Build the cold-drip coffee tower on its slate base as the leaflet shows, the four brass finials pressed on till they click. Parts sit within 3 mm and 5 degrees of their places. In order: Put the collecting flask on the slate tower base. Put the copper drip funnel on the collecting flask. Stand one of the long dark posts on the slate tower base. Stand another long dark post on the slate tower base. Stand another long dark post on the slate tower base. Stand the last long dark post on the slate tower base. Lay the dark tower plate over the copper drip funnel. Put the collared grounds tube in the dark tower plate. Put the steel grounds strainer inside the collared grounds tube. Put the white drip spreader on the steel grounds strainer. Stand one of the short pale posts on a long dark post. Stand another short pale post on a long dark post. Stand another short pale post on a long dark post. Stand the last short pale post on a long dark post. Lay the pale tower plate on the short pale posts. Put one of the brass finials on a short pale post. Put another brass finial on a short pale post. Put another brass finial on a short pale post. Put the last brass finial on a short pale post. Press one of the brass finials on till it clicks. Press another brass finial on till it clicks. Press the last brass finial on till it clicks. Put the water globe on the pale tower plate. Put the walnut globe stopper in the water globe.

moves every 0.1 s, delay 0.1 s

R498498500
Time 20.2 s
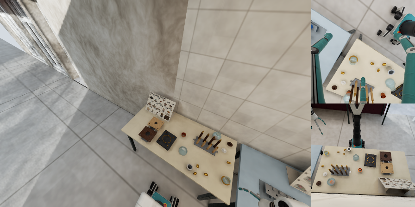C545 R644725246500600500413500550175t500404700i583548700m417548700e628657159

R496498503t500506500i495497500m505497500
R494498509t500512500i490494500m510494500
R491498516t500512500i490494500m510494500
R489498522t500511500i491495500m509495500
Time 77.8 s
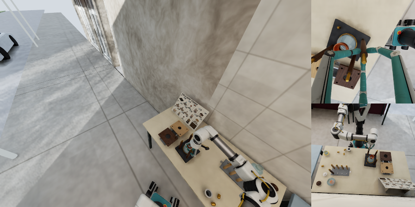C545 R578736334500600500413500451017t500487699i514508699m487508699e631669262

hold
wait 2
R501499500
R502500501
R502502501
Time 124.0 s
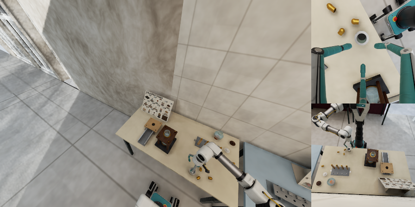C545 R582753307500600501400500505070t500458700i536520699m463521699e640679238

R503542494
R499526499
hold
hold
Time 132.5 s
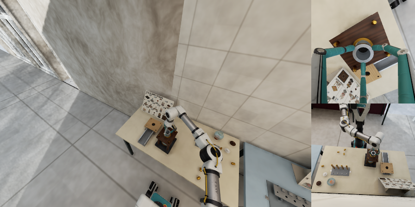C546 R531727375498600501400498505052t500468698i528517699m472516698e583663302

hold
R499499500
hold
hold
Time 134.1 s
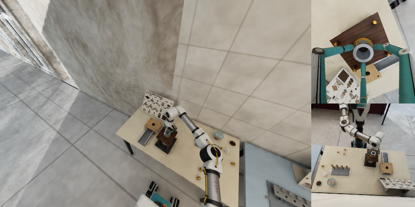C546 R531724375498600501400498505065t500462699i533520699m467520699e583661302

R538485480t500497501
R555498473
R561507470
R562512469
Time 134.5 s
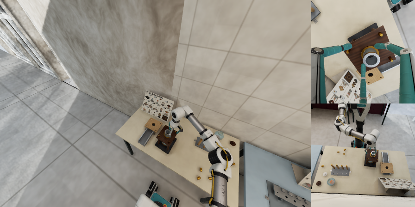C546 R547721368499600502400498505070t500459699i536521700m464521700e599661294

R561514469
R560514469
R560514469499500499500
R560515469
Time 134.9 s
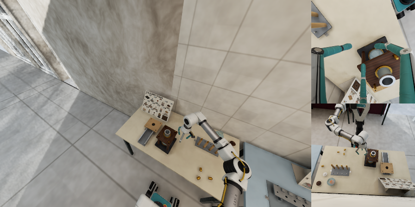C545 R568727357498600502400498505070t500459699i536521700m464521700e616665281

R560515470
R560514470
R560514470
R560514469
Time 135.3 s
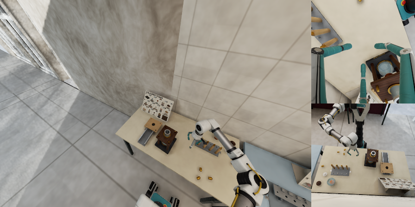C545 R589732347499600501400499505070t500459699i536521700m464521700e629668266

R560514469
R560514469
R560514470
R560513470
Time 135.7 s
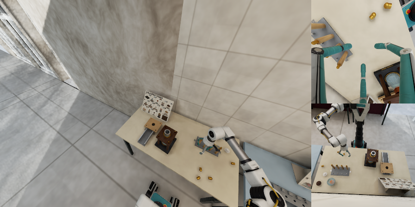C545 R611738337499600501400499505070t500459699i536521700m464521700e637670251

R560513470
R560514470
R561514470
R561514469499500499500
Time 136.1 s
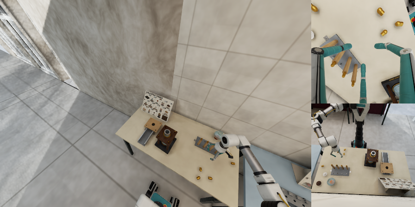C545 R632743327499600501400499505070t500459699i536521700m464521700e641671238

R560514469
R560513470
R560514470500500499500
R560516470
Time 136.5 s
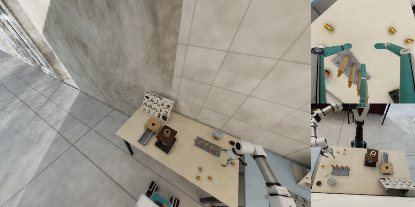C545 R653749317499600500400499505070t500459699i536521700m464521700e643672228

R559519470
R556525472
R550531474
R536534481
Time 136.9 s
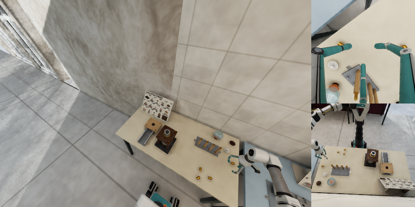C545 R674758308499600500400499505070t500459699i536521700m464521700e643674224

R521532488
R508521495
hold
hold
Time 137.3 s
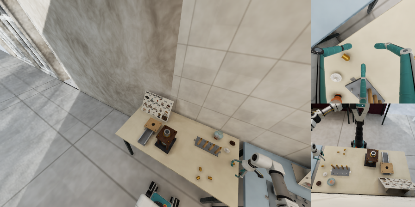C545 R679767305499600500400499505070t500459699i536521700m464521700e642677224

R498498500500500499500
hold
B501500500
B507502500
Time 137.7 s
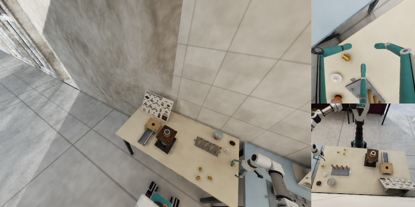C545 R679767305500600500400500505070t500459699i536521700m464521700e643677224

B519506500
B533511500
R498499503 B545515500
B553518500
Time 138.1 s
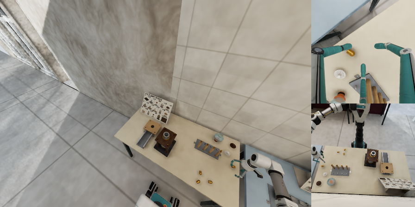C545 R678767306500600501400500505070t500459699i536521700m464521700e641677226

B557519500
B558519501
B555517501
B548515500
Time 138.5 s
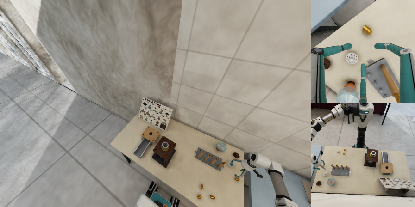C545 R679767305500600500400500505070t500459699i536521700m464521700e643677224

B538512500
B525508500
B511504500
hold
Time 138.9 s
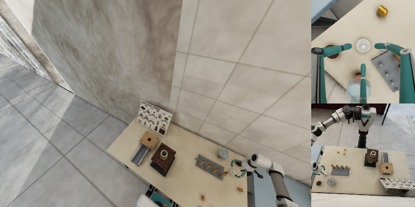C546 R680767304500600500400500505070t500459699i536521700m464521700e643677222

hold
hold
hold
hold
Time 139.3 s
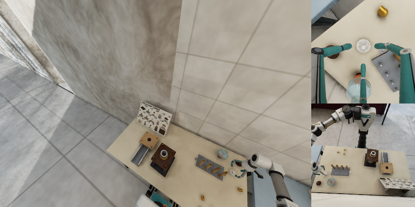C545 R679767305500600500400500505070t500459699i536521700m464521700e642677224

hold
hold
hold
R498506499t500505500i496497500m504497500
R498513498t500511500i491494500m509494500
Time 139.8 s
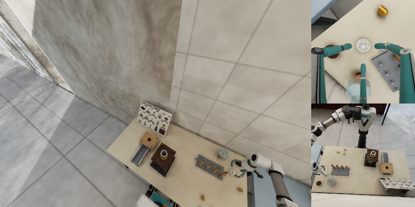C545 R679767305500600500400500505070t500459699i536521700m465521700e642677224

R498516498t500512500i490494500m510494500
R499514498t500512500i489494500m511494500
R498512499t500506500i494497500m505497500
R498511499t500505499i493496498m506496498
